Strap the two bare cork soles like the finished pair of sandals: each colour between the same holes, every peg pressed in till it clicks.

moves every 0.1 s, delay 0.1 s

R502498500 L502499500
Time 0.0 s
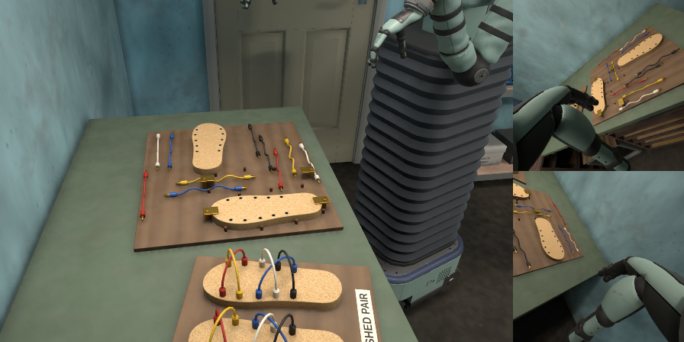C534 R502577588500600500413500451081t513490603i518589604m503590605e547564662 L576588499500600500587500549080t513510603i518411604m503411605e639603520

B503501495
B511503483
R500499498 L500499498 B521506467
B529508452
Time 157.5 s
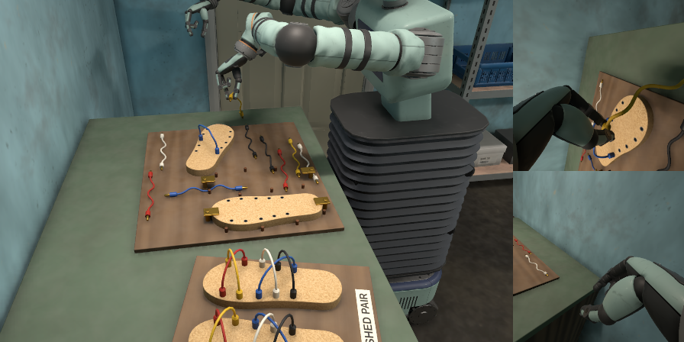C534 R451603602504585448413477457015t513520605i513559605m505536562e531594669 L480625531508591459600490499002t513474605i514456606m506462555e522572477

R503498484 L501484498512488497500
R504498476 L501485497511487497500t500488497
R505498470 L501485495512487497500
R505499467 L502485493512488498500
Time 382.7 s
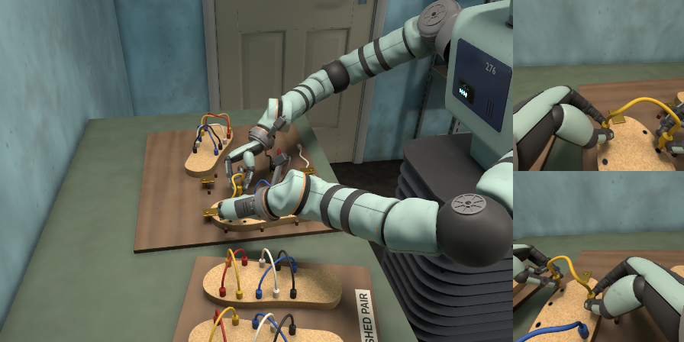C534 R489644446503563422400504499001t513530604i513548606m506538553e555616540 L485644425479570569595498531002t513472605i514452605m505463555e568593353

R501502500501500500500 L501504501501500500500
R501503500 L501504500503500500500
R501502500502500501500 L501503499506500501500
R502501500503500501500 L501502498507500501500
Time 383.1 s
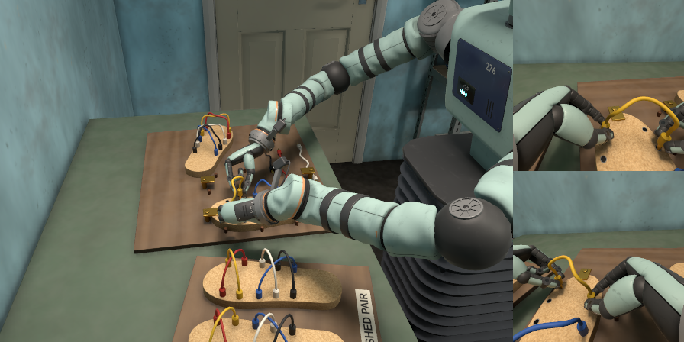C534 R489646446504564423400505499001t513530604i513548606m506538553e555616540 L485646425479567571595497531002t513472605i514452605m505463555e569596353

L502502498505500500500
R501500499501500500500t502513496 L501501499503499500500t501492498
Lt501491497i501507497
Lt501489497i501509497m500499499
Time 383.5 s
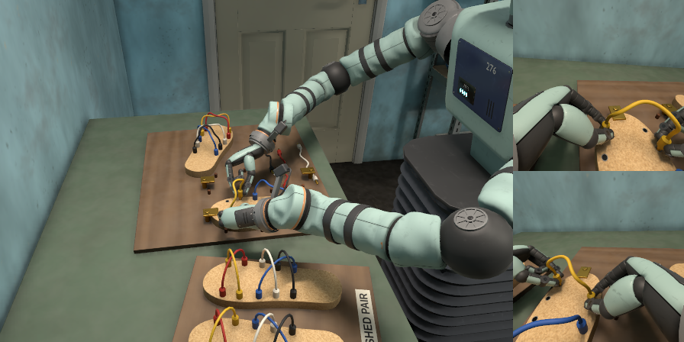C534 R489646446503566425400504499001t513530604i513548606m506538553e555616539 L485647425478562575595495531001t514472605i514452605m505463555e570598352

Lt501488496i502510496
Lt501487496i502511496m500500498
Li502512496m500500499
R501500501 L501500500
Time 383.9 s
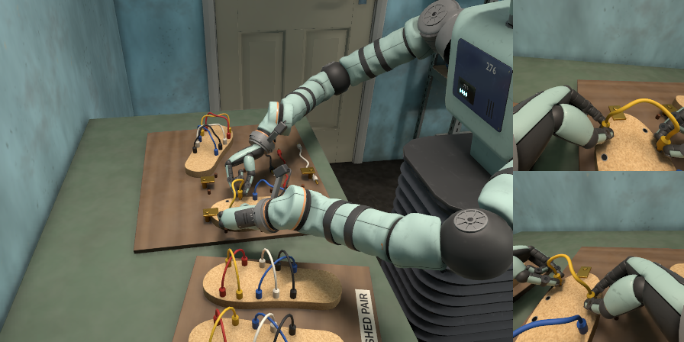C534 R489646446503566425400504499001t513530604i513548606m506538553e555616539 L485647425478562575595495531001t514471604i514453605m506462553e570598352

R501501501 L501501500i501512495
R501503501 L501502501
R501503501 L501502501
R501502500 Le498498501
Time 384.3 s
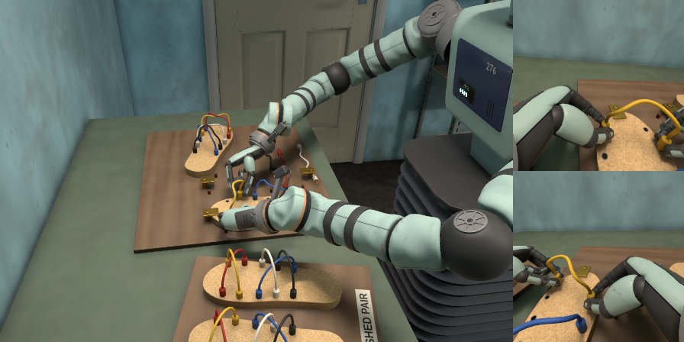C534 R489647446503566425400504499001t513530604i513548606m506538553e555617539 L485647425478562575595495532001t514471604i513453605m506462553e570599353

hold
hold
hold
Rt500506498i501493498 Lt500493498i501506498
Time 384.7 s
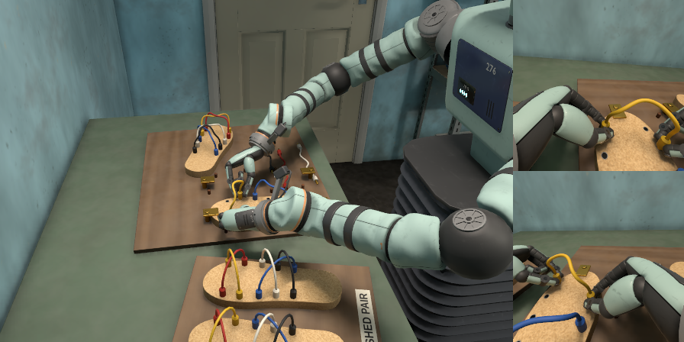C534 R489648446503566425400504499001t514530604i513548606m506538553e555617539 L485648425478562575595495532001t514471604i513453605m506462553e570598353

Rt499500500i500499500 Lt500499500i500500501
Rt500499500i500501500 Lt500501500i500499500
Rt500498500i500501500 Lt500502500i500499500
Rt500498500i500502500 Lt500502500i500498499
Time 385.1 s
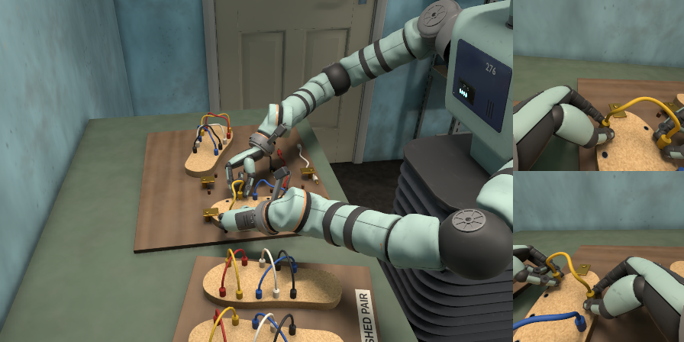C534 R489648446503566425400504499003t513528605i513550606m506538553e555617539 L485648425478562575595495532004t514473605i513451606m506462553e570598353

Rt500498500i499503500 Lt500502500
Rt500497500
Rt500499500i500502499m500499502 Lt499500500i500498500m500501502
R501498501m500500504 Lm500502504
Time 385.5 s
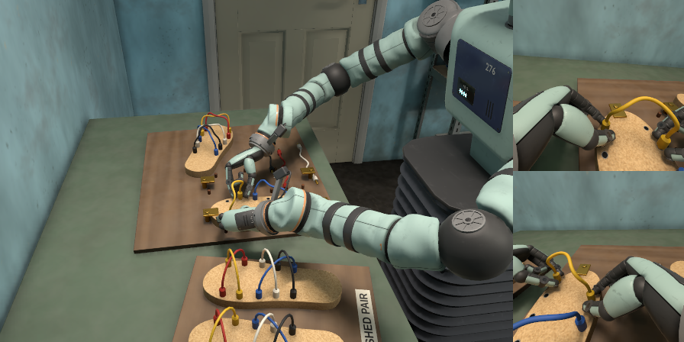C534 R489648446503566425400504499007t513525605i513553606m506537553e555617539 L485648425478562575595495532006t514475605i513449605m506462553e570598353

Rm500498505 Lm500501506
R501498500m500500506 Li499499500m500500505
R501497500m500500504 L501497500m500500504
R501496500m500501503 L502495500m500500504
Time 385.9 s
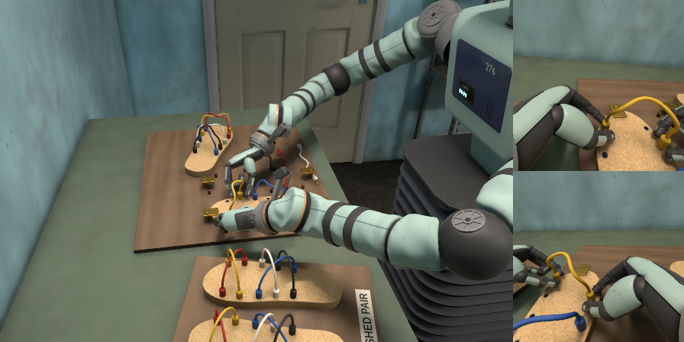C534 R489648446503566425400504499007t513526605i513553605m506536559e555617539 L485648425478562575595495532006t513474605i513447605m506464560e570598353

R501494499 L502494500m500500502
R500491499t499506500i500496500m499500502 L501492501t499494500i500504501m500499502
R500489499 L501490501
R500491499t499506500i500495500 L501490501t500494500i501506500
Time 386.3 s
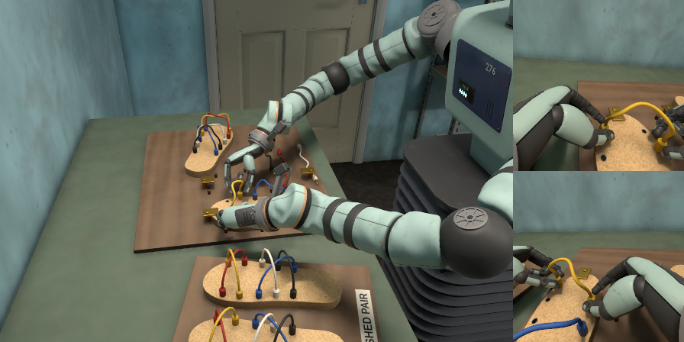C534 R489645445503566425400504499004t513528605i513552605m505537561e555616539 L485646425478562575595495532003t513472605i513448606m506463562e570597352

R500494499t500500499i501495500m500500501 L501493500t500500499i501508499
Ri500495500 Lt500494498i501508498
Rt501498500i501495500 L501498500t502484494i503516493m500500498
Ri501495499 L501499500t503474488i505523487m500500497
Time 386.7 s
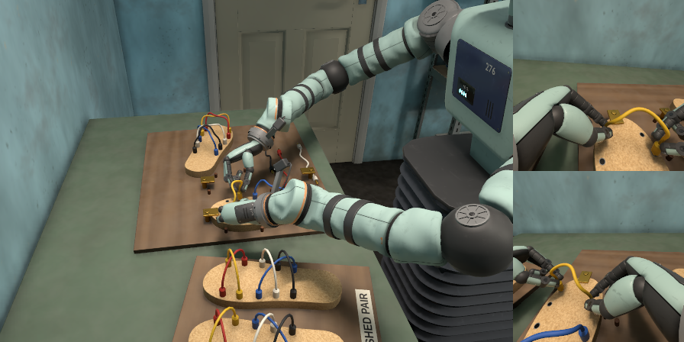C534 R489644445503566425400504499000t512529604i514546606m505537562e554615539 L485644425478562575595495532000t513468604i514455605m506463562e570595352

R502500501i501495499 L501500499t503473487i505525485
R501502502i500495499 L500502499t501481492i503519490m500500497
R501505502 L500504499t500491497i502510496
R500508501i501496499 L499508498500500500500t500488495i502512494m500500497
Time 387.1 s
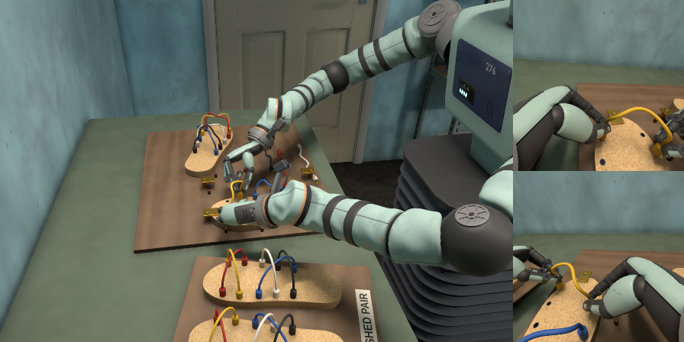C534 R489645446503566425400504499000t513527605i514542605m505537562e554616539 L485644425478562575595495531000t514464603i515457605m506463558e570596352

R499510501t500510497i501493497m500500499 L499511498t500485494i502515493
R499511501t500511497m500500498 L499512499t500482492i502518491m500500497
R499512500 L498513499t500480490i502520489
Rm500500498 L498510498t502476488i504523487m500500498
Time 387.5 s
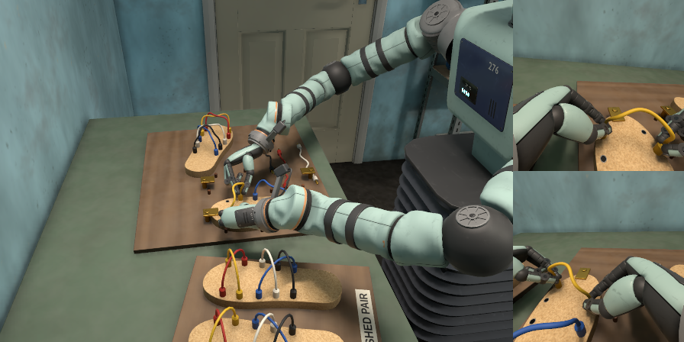C534 R489646446503565424400503499000t514528605i514542605m505537561e555616538 L485646425478561576595496531000t514466604i514457605m506463555e570598353

Lt501478490i504521489m500500498
L498510498t500483493i502516492
Rm500500499 Lt499488495i501511495m499500500
Lt499494498i500505498m500500502
hold
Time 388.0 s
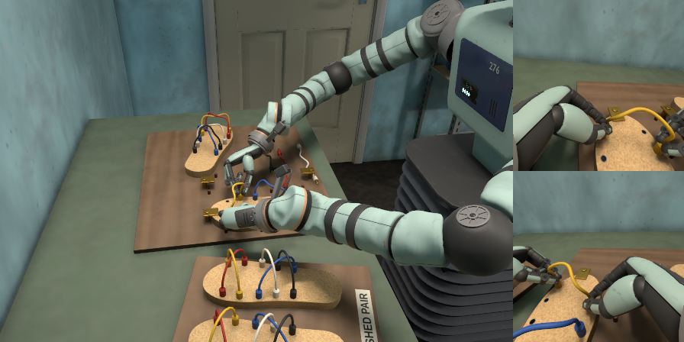C534 R489646446503565424400503499000t514529605i514542605m505537559e554616538 L485646425478561576595496531000t514466604i514457605m505463554e569598353

Lt499492498i501506498m500500503e507518502
Lt499490497i501507497e512529504
R500508500 Lt498488496i501507497e513532506
Lt498487495i501508496e514533509
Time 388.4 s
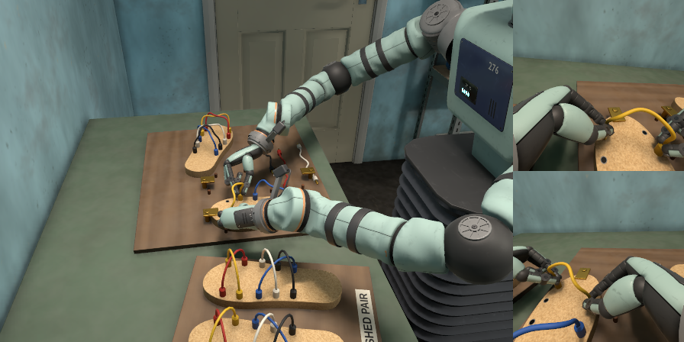C534 R488646446503565424400503499000t514529605i514542605m505537559e555616538 L484646425478561576595496531000t516468605i515459604m505463557e573606354

Le515535512
Lt498485494i501510495e514533514
Le510522511
Lt498483494i502511495m500500499
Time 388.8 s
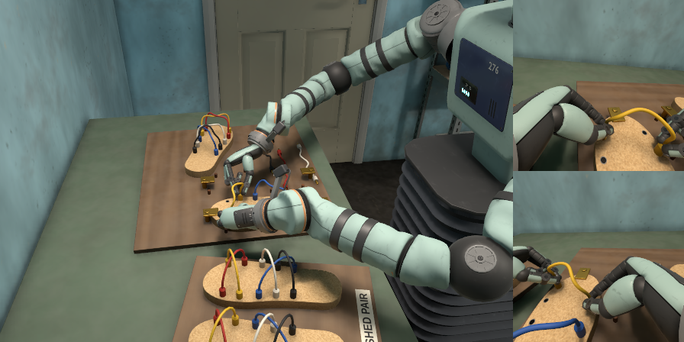C534 R488646446503565424400503499000t515529605i514542605m505537559e554616538 L484646425478561576595496531000t516468604i514459604m505463557e578618359

Lt499482493i503512494
Lt499481492i503513493
Lt498480492i502515493m500500499
Lt499479491i503515492
R500507500 L500507497t499478490i503516491m500500498
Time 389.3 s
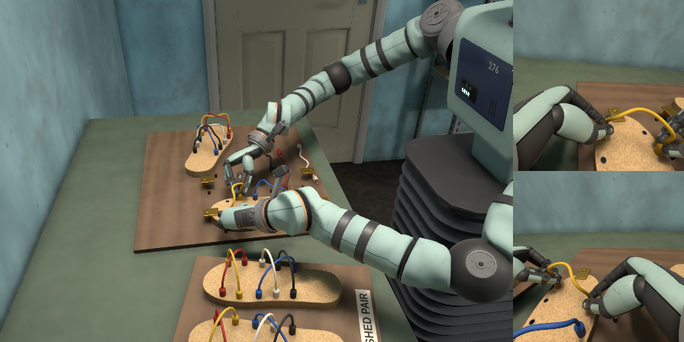C534 R488646446503565424400503499000t515529605i514542605m505537559e555616538 L484646425478561576595496531000t517467604i515459604m505463556e578618359

R500505500 L500505498t499479491i503515492
R500502500t499509498i501494498 L500502498t498481492i502513493
R500499500t499503499i500501500m500500501 L500499498t497492496i500503498m500500502
R500498500t499496500i499511501m500500503 L500497498t497505499i499490501m500500504
R501498500t498494499i498514500 L500496498t496511500i498485502m500502505
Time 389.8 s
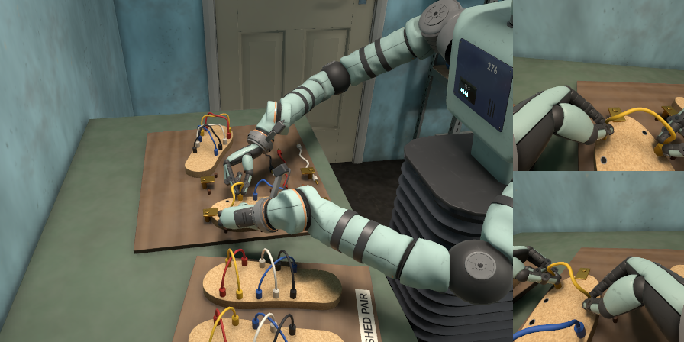C534 R488646446503566425400504499000t514528605i514543605m505537560e554616539 L484646425478562576595495531000t516468604i515459603m505463556e578618359

R501496501t498494500i498514500 Lt497511500i498483502m500502504
R502494503i499507500m500500501 Lt498508500i499491501m500501503
R503492508502500500500t500498500 L503497499t499503500
R505491514504500500500 L503497499t500500501
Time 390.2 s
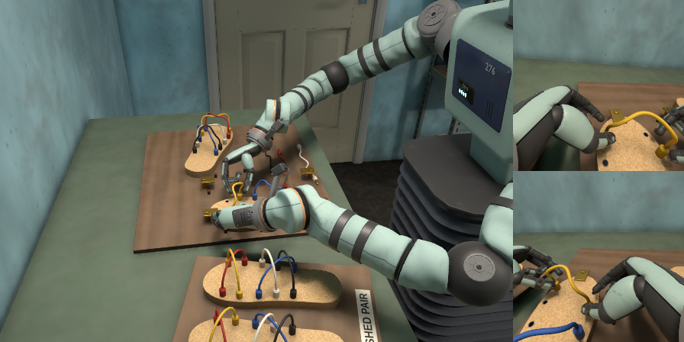C534 R488645447503566425400504499012t512522605i512556605m505537562e554615541 L484645424478562575595495531013t513479604i513443605m505465561e579618358

R508491519507499501500 L503495496t500499500i500501500m500499501
R512494522512498501500 L504491491499501500500
R516497523516498500500 L506487486497502499500t500499500m500499501
R518499522517498500500e497482515 L508483482495504499500
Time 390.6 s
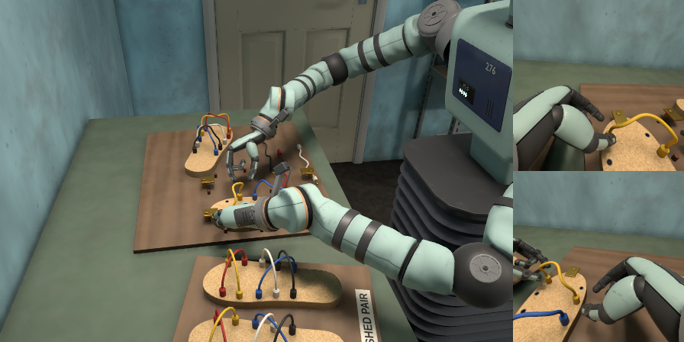C534 R492642456503577436400503498012t513522605i513557605m505537562e555609548 L485642421479563575595495531012t513478604i513443605m505464562e579615354

R518500522518497501500 L510481480493506498500
R518501523518497501500 L510480479491507498500
R518500523518497501500 L510480480490507498500
R519501523519498501500 L510481481490507498500
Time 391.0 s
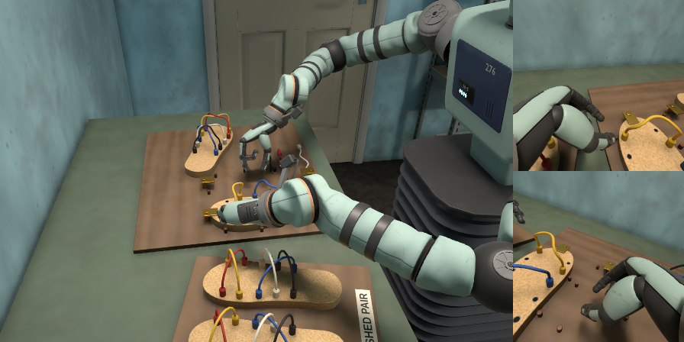C534 R500643467504591459400502495012t513521605i513557605m505537562e555602555 L489635412487572568597496523012t513478605i513444605m505464562e580604345

R519501522519498501500 L510481481490508498500
R518500522518497501500 L511480481490508498500
R518501523519497502500 L511481480490507499500
R519502523519498502500 L510481480490507499500
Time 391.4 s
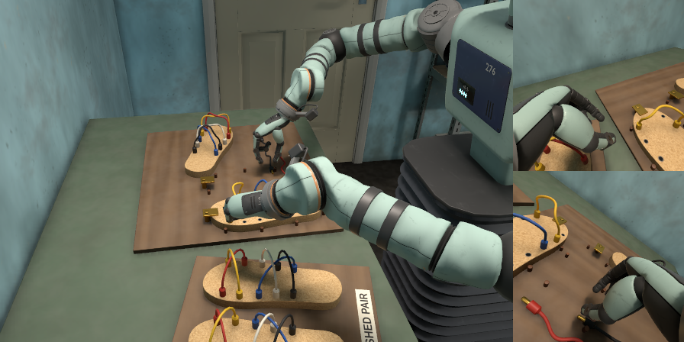C534 R506644477502598482400501493012t513521605i513557605m505537562e555598557 L493628404495581559599496513012t513478605i513444605m505464562e581595340

R518501522518499502500 L510481481490508499500
R518502522518498502500 L511481481490508500500
R519502523519498502500 L511481481490507500500t500502500i500498500
R519502523519498502500 L510480481490507500500
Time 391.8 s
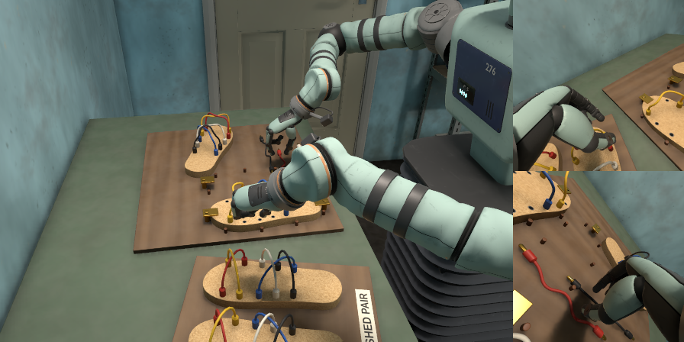C534 R515645489498599513401499489012t513521605i513557605m505537562e555595560 L498619393502590544600497501012t513478605i513443605m505464562e585585335

R518502522518498502500 L510481481490507500500
R518502523518499503500 L511481481490507500500
R518503522518499503500 L511482483490507501500
R517503521517499502500e499501498 L509484485491506501500
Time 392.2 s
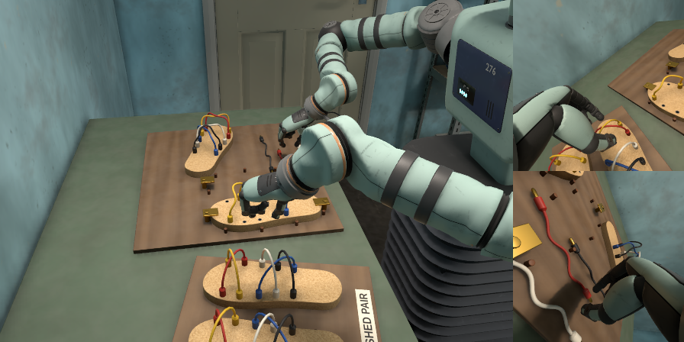C534 R523646500493592539401498487012t513521605i513557605m505537562e556595560 L503611384506596529600497491014t512480605i513442605m505463562e588578332

R515502518514499502500 L507487488494505501500
R510500512510499502500 L505492493496503501500
R506500506506500501500 L503496497
hold
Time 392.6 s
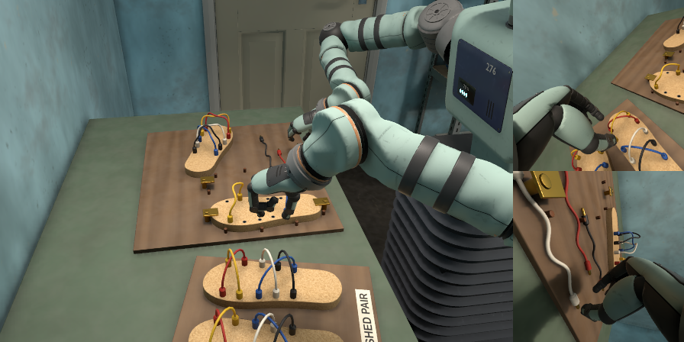C534 R528647507489582556401498484012t513521605i513557605m505537562e556596560 L505607379505598520599498485015t512480605i513442605m505463562e590575330

hold
hold
hold
hold
R501502501
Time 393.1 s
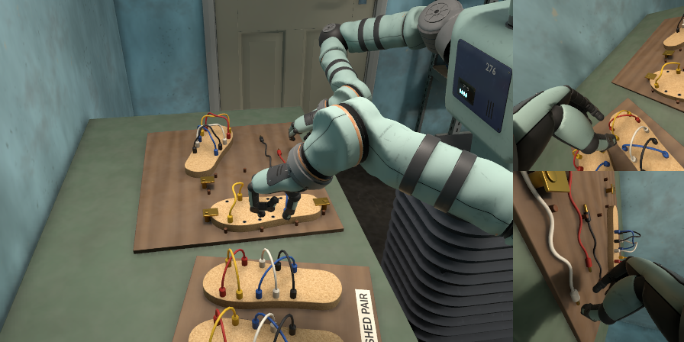C534 R528647508490582556401498485012t513521605i513557605m505537562e556596560 L505607379506598520599498485015t512480605i513442605m505463562e590575330

R501507501500499499500
R501511500
R501513500500499500500
R501511500
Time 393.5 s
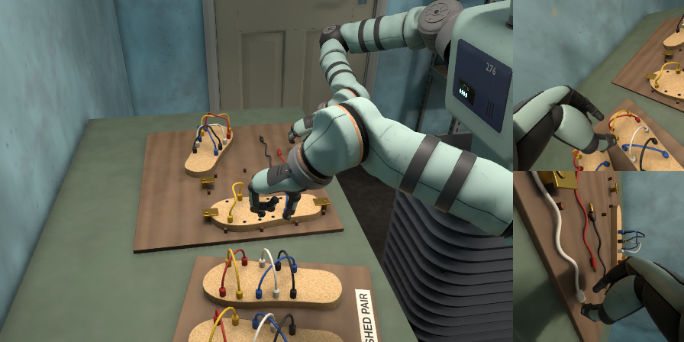C534 R528651508490582557401499484012t513521605i513557605m505537562e557598560 L505607379506598520599498485015t512480605i513442605m505463562e590575330

R501507501
hold
Rt501501500
hold
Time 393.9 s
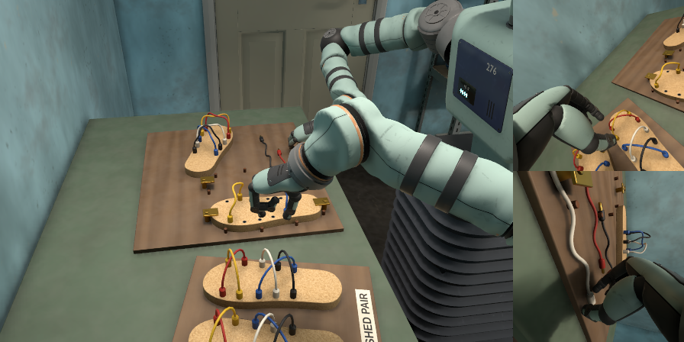C534 R528654508489582557401499483012t512522604i512557605m505537562e557599559 L506607379505598520599498485015t512480605i513442605m505463562e590575330

Rt501503500i500497500
R501501501t501505500i500494500 L500498501
Ri501494500
Rt501506500i501492500
Rt501505500i501491499
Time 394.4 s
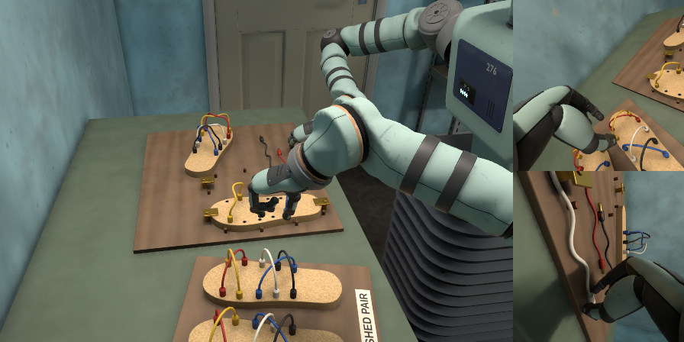C534 R528654507489582557401498483008t512525605i512554606m505537562e557599559 L505607379506598520599498485015t512480605i513442605m505463562e590575330

Rt501505500i501490499
Rt501505500i502489499
Rt501506500i502489498
Rt501506500
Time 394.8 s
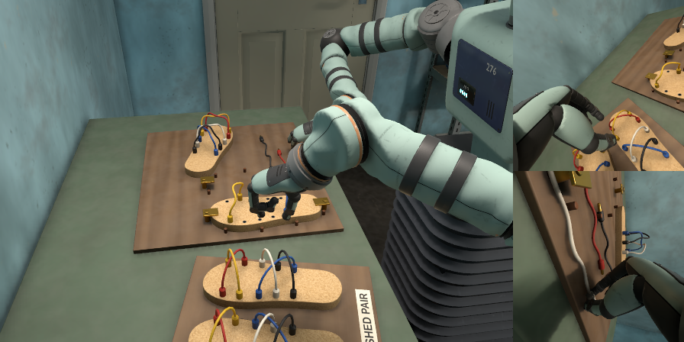C534 R528654507489582557401498483002t512529605i513551607m505537562e557599559 L505607379506598520599498485015t512480605i513442605m505463562e590575330

Rt501503499
R502502502t501506498i502488497m500500499
Rt501508497i502486496m500500497
hold
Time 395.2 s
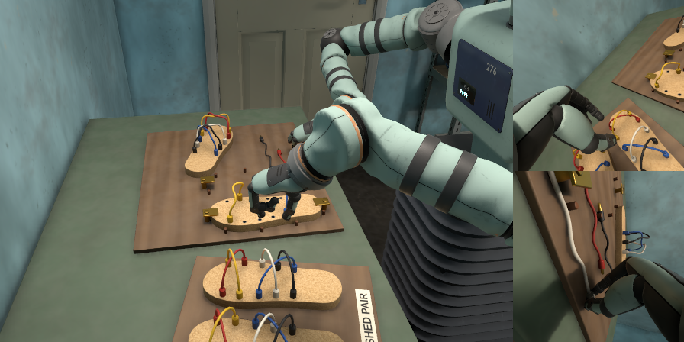C534 R528654507489582557401498483000t512530605i513550607m505537561e557599559 L505607379506598520599498485015t512480605i513442605m505463562e590575330

Ri503486496m500500497
Rt502508498m500500497
hold
hold
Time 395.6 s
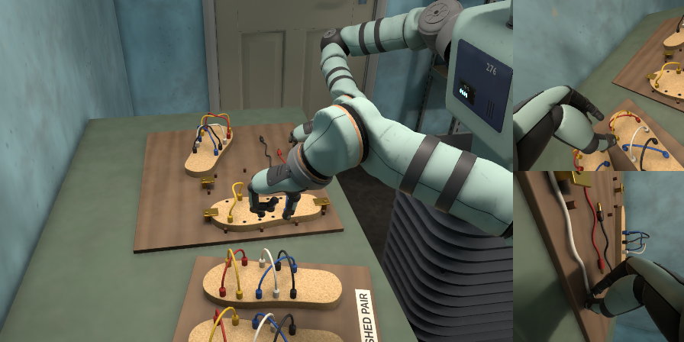C534 R528653508488582557401497483000t512530605i514549607m505537558e557599559 L505607379505598520599498485015t512480605i513442605m505463562e590575330

Ri501486496m500500497
R503502502
R502502506
R501502513501500499500
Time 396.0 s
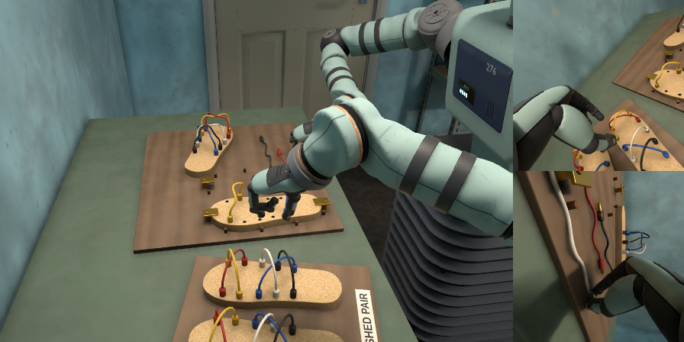C534 R528654508489582556401498483000t512530605i513548607m505537555e557599560 L505607379506598520599498485015t512480605i513442605m505463562e590575330

R499502523
R497502530502500499500
R496502535502500500500e512481519
R496502536502500500500t502510497i502490497m500501499e514479520
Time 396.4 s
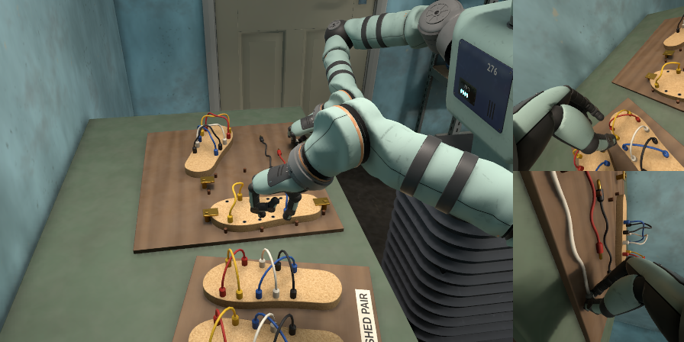C534 R526654519489580559401499483001t512529605i513547606m505537555e562592567 L506607379505598520599498485015t512480605i513442605m505463562e590575330

R496502537503500500500e515481518
R496502537503501500500
R496502537503501500500
R495502537
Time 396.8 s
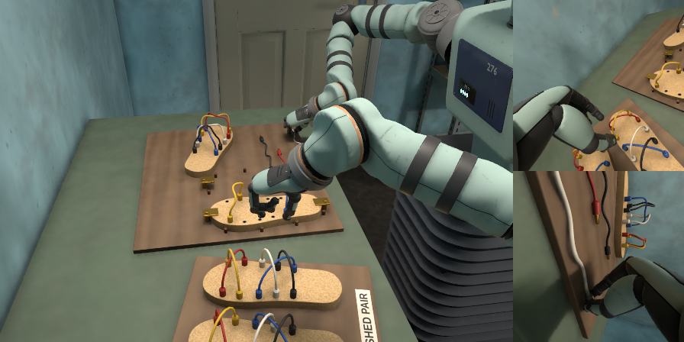C534 R524654533489578562401499484002t512527605i514546606m505538554e568584575 L505607379505598520599498485015t512480605i513442605m505463562e590575330

R496502536502500500500
R496502534502500500500
R497503528
R498504522501501499500
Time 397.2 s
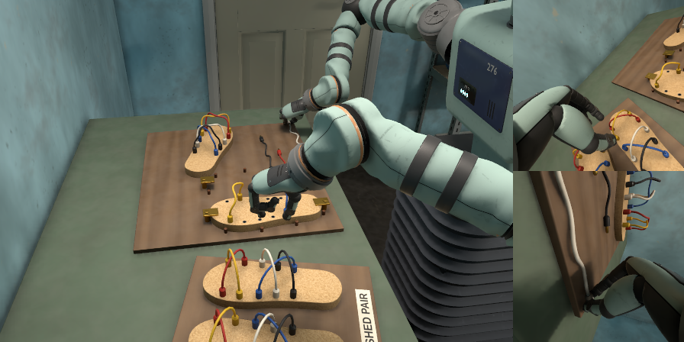C534 R522654546489576564401500483002t512527606i514545606m505538554e575578580 L505607379505598520599498485015t512480605i513442605m505463562e590575330

R499505517
R499505513t502510497i500494498
R500502507499500500500t501503499i500498499
Rt501500500i500501500
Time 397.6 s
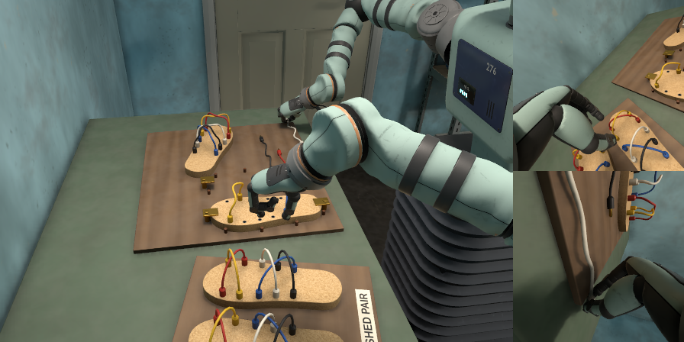C534 R521656551490576564401501484003t512526606i514545606m505538554e577577581 L505607379506598520599497485015t512480605i513442605m505463562e590575331

R502498500t500499500i500502501
Rt500499500i500503501
Rt500499500i500504501
Rt500496499i499507500m500500501
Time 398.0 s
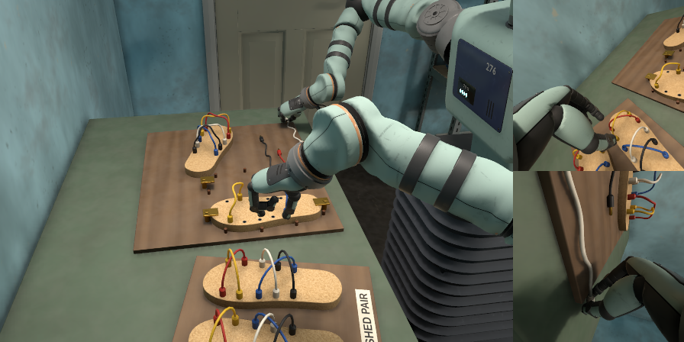C534 R522655551490576564401500484006t512524606i514548607m505538554e577577581 L505607379505598520599498485015t512480605i513442605m505463562e590575330

Ri499508499m500499504
Rt501500499i499506499m500499506
Rt501502499m500499506
Rt501503500i500501499m500500504
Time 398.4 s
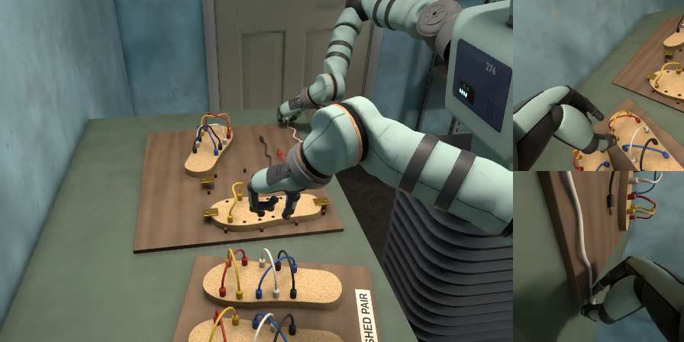C534 R521655551490576564401501484010t512522605i513554606m505537559e577577581 L505607379506598520599498485015t512480605i513442605m505463562e590575330

hold
Rm500500502
Rt500501500
hold
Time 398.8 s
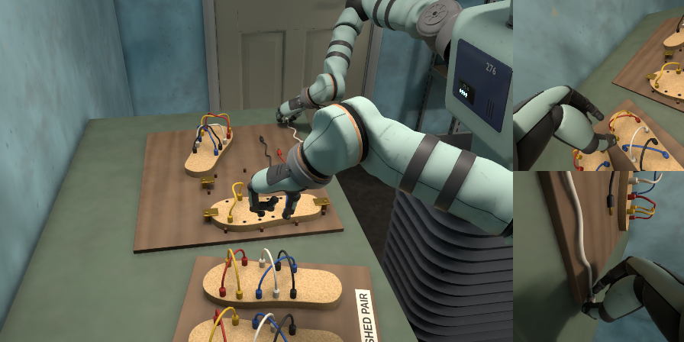C534 R521655551490576564401501484008t513524605i513554605m505536562e577577581 L505607379506598520599498485015t512480605i513442605m505463562e590575330

hold
hold
hold
R502498500
hold
